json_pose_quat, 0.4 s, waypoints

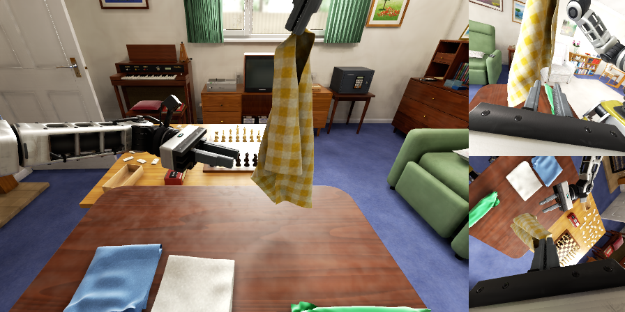R 476 -87 1301, 23 31 -92, 42 82 38, 2. L 487 9 1075, -30 -95 -8, -95 30 0, 24. Base. Head 0 31. Camera 130 0 1297, 85 0 -52, 0 -100 0
{"right": {"position": [0.476, -0.087, 1.301], "rotation": [0.075, 0.235, 0.952, 0.182], "gripper": 0.002}, "left": {"position": [0.487, 0.009, 1.075], "rotation": [0.547, 0.434, -0.594, 0.399], "gripper": 0.024}, "base": [0.000, 0.000, 0.000], "head": [0.000, 0.549]}

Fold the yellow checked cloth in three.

{"right": {"gripper": 0.003}, "left": {"position": [0.485, 0.004, 1.076], "rotation": [0.554, 0.424, -0.598, 0.395], "gripper": 0.017}}
